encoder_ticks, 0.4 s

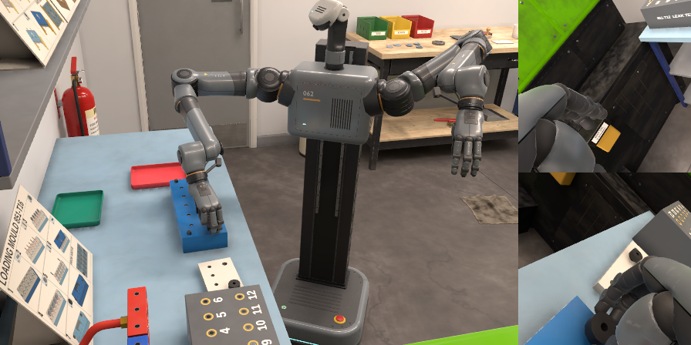R joints 52 85 -68 115 88 -35 -5, 560 -256 76, 0 -1 -100, 70 71 0, 32, tips 17 23 123, 26 71 124, 6 71 125, -13 41 62. L joints 61 142 -51 138 112 -49 28, 424 404 330, -1 0 -100, -100 -7 1, 96, tips 17 13 122, 29 -106 123, 6 -107 125, -18 -107 121. Torso joints 644. Base. Camera 1756 254 928, -85 -26 -46, -29 96 1
2641,3020,1280,3355,3048,1649,1991,32,17,23,123,26,71,124,6,71,125,-13,41,62,2748,3666,1466,3620,3317,1491,2367,96,17,13,122,29,-106,123,6,-107,125,-18,-107,121,644,0,0,2048

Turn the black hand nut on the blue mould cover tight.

2660,2896,1376,3138,3390,1357,1341,31,17,24,123,26,71,124,6,71,125,-14,41,62,2747,3665,1467,3618,3317,1490,2367,96,17,13,122,29,-106,123,6,-107,125,-18,-107,121,644,0,0,2048
